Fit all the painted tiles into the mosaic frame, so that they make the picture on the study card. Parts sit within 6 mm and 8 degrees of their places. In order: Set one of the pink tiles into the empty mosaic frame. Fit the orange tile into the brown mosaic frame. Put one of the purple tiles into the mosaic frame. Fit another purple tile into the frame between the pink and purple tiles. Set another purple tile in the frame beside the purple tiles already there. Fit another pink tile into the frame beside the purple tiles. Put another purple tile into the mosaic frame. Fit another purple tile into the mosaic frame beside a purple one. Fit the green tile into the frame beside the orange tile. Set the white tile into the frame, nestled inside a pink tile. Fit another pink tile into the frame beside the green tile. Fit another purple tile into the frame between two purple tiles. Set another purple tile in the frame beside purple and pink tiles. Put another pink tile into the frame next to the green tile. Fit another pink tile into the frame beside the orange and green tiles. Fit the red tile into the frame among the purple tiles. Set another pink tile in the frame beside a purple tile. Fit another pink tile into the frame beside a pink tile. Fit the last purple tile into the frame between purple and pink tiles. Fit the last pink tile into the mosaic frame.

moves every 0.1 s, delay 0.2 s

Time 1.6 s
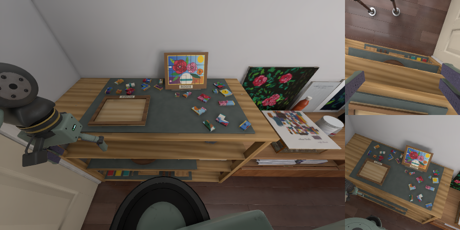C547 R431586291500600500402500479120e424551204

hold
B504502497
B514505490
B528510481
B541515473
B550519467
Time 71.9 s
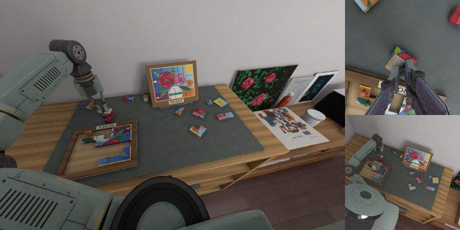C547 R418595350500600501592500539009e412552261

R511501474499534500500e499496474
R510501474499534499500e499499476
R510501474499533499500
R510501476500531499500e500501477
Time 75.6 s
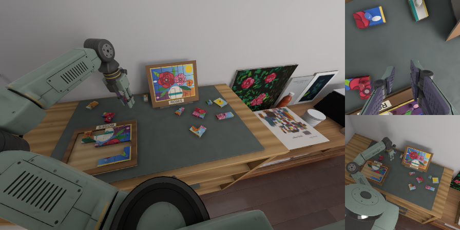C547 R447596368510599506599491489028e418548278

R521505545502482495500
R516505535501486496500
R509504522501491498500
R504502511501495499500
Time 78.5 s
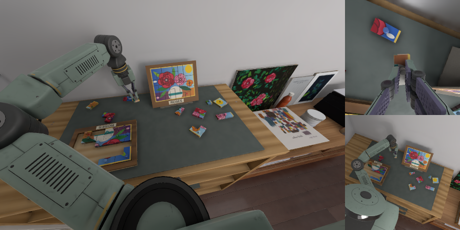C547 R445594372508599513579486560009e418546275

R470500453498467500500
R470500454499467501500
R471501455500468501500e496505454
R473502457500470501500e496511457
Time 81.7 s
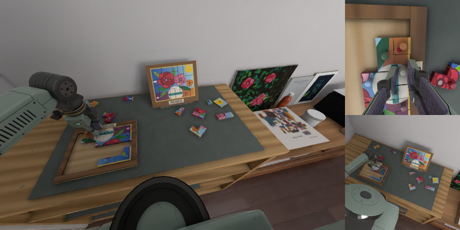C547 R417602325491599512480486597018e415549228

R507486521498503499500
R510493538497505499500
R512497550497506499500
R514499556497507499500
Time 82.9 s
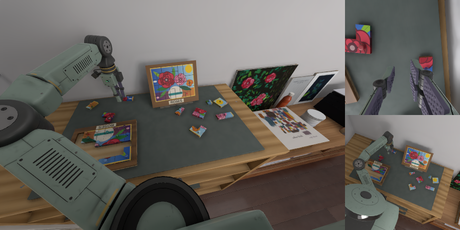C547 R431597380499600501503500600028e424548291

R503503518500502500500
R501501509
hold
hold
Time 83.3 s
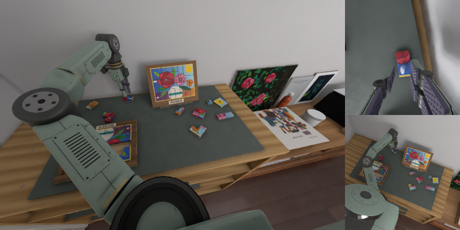C547 R433599389500600500507500600028e429550300

hold
hold
R500507500
R500514500
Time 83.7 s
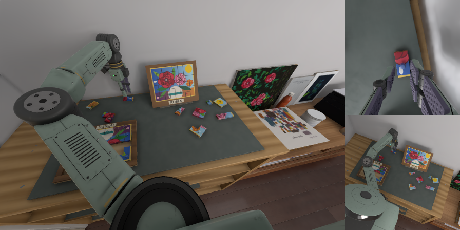C547 R433599389500600500507500600028e429550300

R500517500
R501514500500500500472
R500510499
R500505500
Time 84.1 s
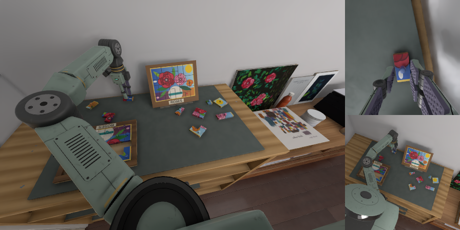C547 R433605389500600500507500600028e428553300

R500502500
hold
hold
hold
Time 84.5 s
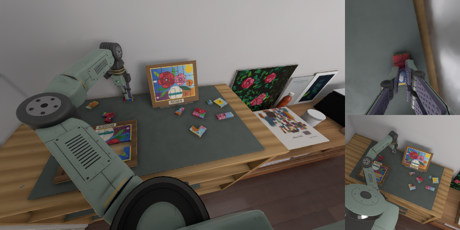C547 R433606389500600500507500600010e427554300

hold
hold
R500488500
R500477498
R503474488
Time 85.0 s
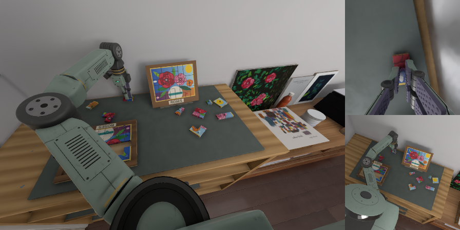C547 R433606389500600500507500600009e428553299

R506479474500498500500
R509485456500497499500
R512490441499497499500
R513495435499497499500
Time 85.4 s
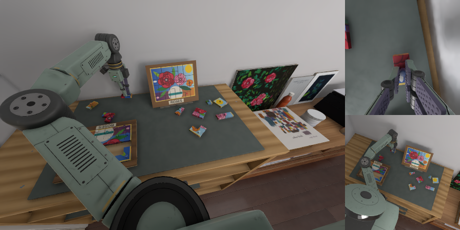C547 R435596382499600501505499600009e424547289

R514498435499496499500e483494444
R515500433499496499500e486496442
R514500435498497499500e491497445
R513502436498497499500
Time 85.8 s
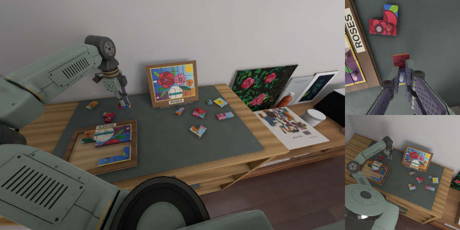C547 R441594354499600502500498600009e416543264

R513503438499496499500
R512503442499497499500
R511503449499497499500
R509505460
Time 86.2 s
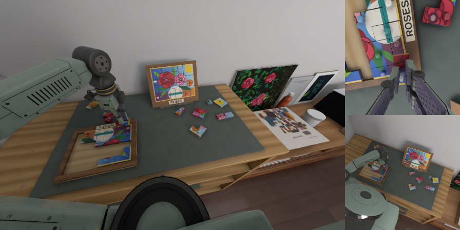C547 R447594327499600501495499600009e415542240

R507505472
R503507485499499499500e500507488
R501508493e498508496
Re499503500
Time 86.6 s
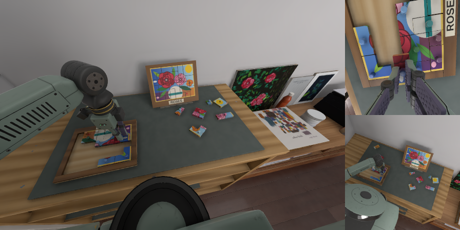C547 R450596312500600501493499600009e416544228

R500501500
hold
hold
R500506500
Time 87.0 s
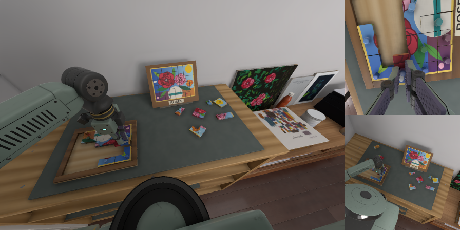C547 R450599311500600500492500600009e416545227

R500512500
R500514500
R500512499
R500509499500499500500
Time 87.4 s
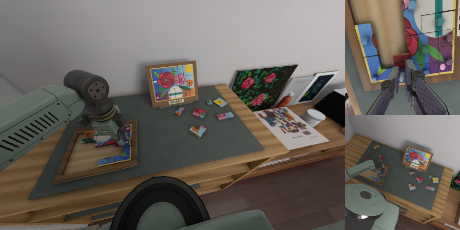C547 R450602311500600500492500600009e416547228

R500506500500499500510
R500502500500500500509
R500501500
hold
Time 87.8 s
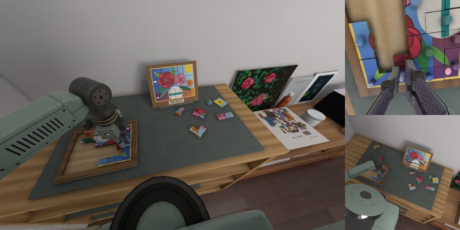C547 R450605311500600500491500600011e415548227

hold
hold
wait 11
R500489500
R502478501500500500510
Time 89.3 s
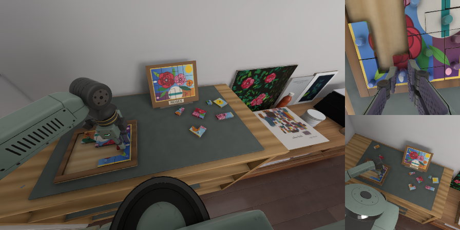C547 R450605311500600500491500600018e415548227

R510477506500502500500
R522484512500504500500
R537489521500507500500e494498545
R549493528500510500500e493502563
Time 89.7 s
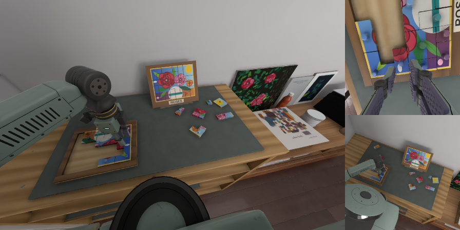C547 R455597313500600500494500600028e416543232

R553498530500511500500e499500569
R555500530500511500500e505502573
R556500530500510500500e512499571
R555501531500510499500e520497567
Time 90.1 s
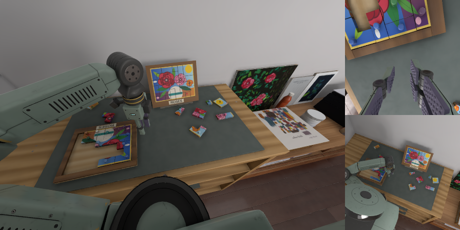C547 R477595326499600500510500599028e415543261

R555502530500511499500e523506568
R555502530501511499500e528508565
R556503531501510499500e535502560
R554504530501510500500e538498551
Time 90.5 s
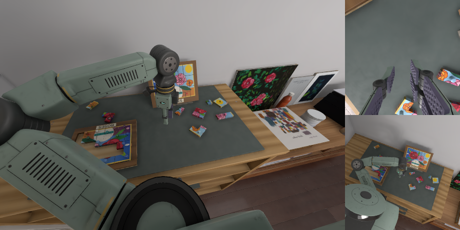C547 R501595339500600499526501597028e426544291

R553505529501510500500
R550505528501510499500
R544505526501509499500
R538505522501508499500
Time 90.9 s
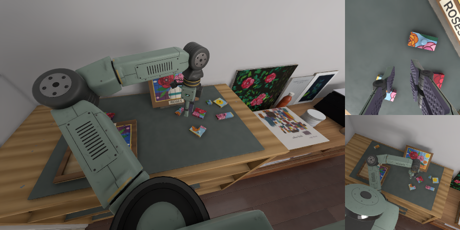C547 R524597351499600499540501592028e444543312

R528504517501506499500
R517502511501503500500
R507501505
hold
